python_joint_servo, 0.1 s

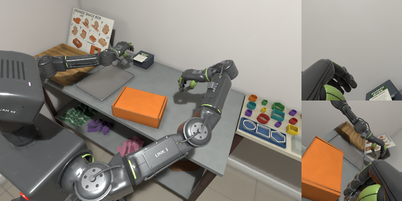R joints 96 35 -68 38 -55 101 106, 578 -256 1039, 1 25 -97, 2 97 25, 0, tips 15 41 123, 21 51 125, 4 49 125, -13 51 122, -27 53 109. L joints 89 32 -89 75 8 -44 84, 765 171 1009, 72 1 -69, -69 -1 -72, 26, tips 15 -26 124, 21 -67 125, 4 -68 125, -12 -67 121, -28 -70 109. Torso joints 321. Base. Camera -41 -400 1564, 64 32 -70, 49 -87 6
right.servo_j([1.675, 0.616, -1.191, 0.655, -0.956, 1.755, 1.845])
right.gripper.move(0.000)
right.move_thumb(0.015, 0.041, 0.123)
right.move_index(0.021, 0.051, 0.125)
right.move_middle(0.004, 0.049, 0.125)
right.move_ring(-0.013, 0.051, 0.122)
right.move_little(-0.027, 0.053, 0.109)
left.servo_j([1.548, 0.555, -1.560, 1.303, 0.138, -0.764, 1.465])
left.gripper.move(0.026)
left.move_thumb(0.015, -0.026, 0.124)
left.move_index(0.021, -0.067, 0.125)
left.move_middle(0.004, -0.068, 0.125)
left.move_ring(-0.012, -0.067, 0.121)
left.move_little(-0.028, -0.070, 0.109)
torso.move(0.321)
base.move(0.000, 0.000, 0.000)

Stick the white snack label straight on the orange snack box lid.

right.servo_j([1.674, 0.615, -1.191, 0.652, -0.956, 1.755, 1.843])
right.move_thumb(0.015, 0.043, 0.123)
right.move_index(0.021, 0.049, 0.125)
left.servo_j([1.388, 0.524, -1.483, 1.229, -0.233, -0.689, 1.669])
left.gripper.move(0.020)
left.move_thumb(0.015, -0.033, 0.123)
left.move_index(0.021, -0.065, 0.125)
left.move_middle(0.004, -0.067, 0.125)
left.move_ring(-0.012, -0.065, 0.121)
left.move_little(-0.028, -0.068, 0.109)
